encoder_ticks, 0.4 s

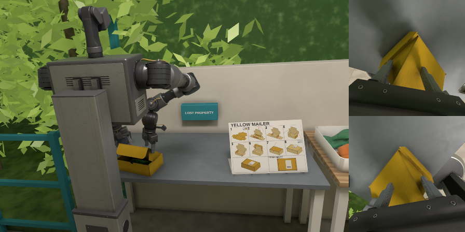R joints 74 12 -120 109 -52 -36 44, 393 -59 932, 17 18 -97, -69 -68 -24, 71. L joints 76 23 -124 103 -38 -23 4, 432 121 916, 9 -23 -97, 37 -89 25, 70. Torso joints 946. Base. Camera -974 -597 1624, 91 25 -33, 24 -97 -8
2886,2185,687,3287,1461,1643,2552,71,2912,2306,634,3222,1618,1788,2095,70,946,0,0,2048

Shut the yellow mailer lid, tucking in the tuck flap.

2958,2125,734,3331,1321,1735,2881,86,2911,2305,634,3220,1618,1789,2094,70,946,0,0,2048
